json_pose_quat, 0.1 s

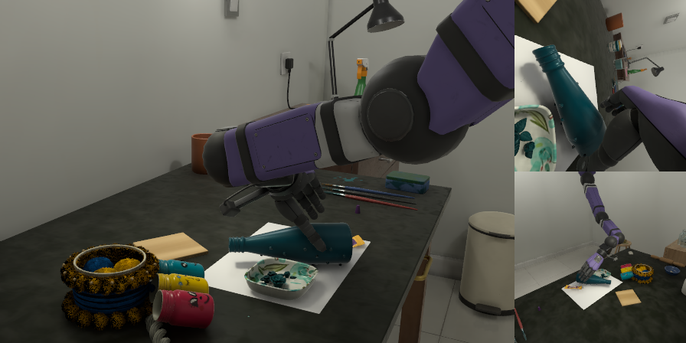R 445 -394 60, -49 -34 -80, 51 -86 5, 91, tips 15 -6 122, 21 100 120, 4 101 123, -12 101 119, -28 99 100. Base. Camera 166 440 399, 40 -88 -27, -91 -42 3
{"arm": {"position": [0.445, -0.394, 0.060], "rotation": [0.107, 0.919, 0.241, -0.294], "gripper": 0.091, "thumb": [0.015, -0.006, 0.122], "index": [0.021, 0.100, 0.120], "middle": [0.004, 0.101, 0.123], "ring": [-0.012, 0.101, 0.119], "little": [-0.028, 0.099, 0.100]}, "base": [0.000, 0.000, 0.000]}

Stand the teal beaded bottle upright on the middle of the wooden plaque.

{"arm": {"position": [0.441, -0.397, 0.043], "rotation": [0.108, 0.919, 0.242, -0.292], "ring": [-0.013, 0.101, 0.119], "little": [-0.028, 0.099, 0.099]}}
